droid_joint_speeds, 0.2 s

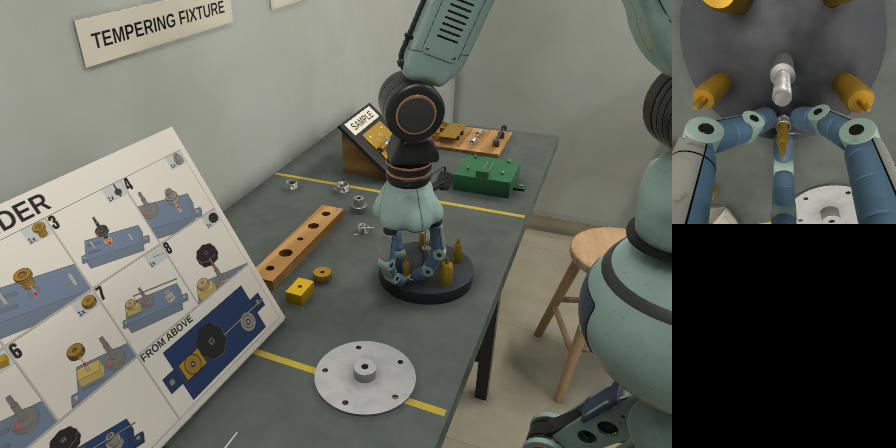R joints -22 18 133 -9 22 -103, 309 132 885, 0 -1 -100, -69 73 -1, 14, tips 0 -16 146, 13 7 146, -13 7 146. Torso joints 276. Base. Camera 78 790 1357, 40 -77 -49, -90 -44 -4

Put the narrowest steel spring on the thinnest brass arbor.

[0.00, 0.00, 0.00, 0.00, 0.00, 0.00, 0.86, 0.000, 0.000, 0.000, 0.000, 0.000, 0.000, -0.008, 0.003, -0.001, 0.000, 0.000, 0.000, 0.00]
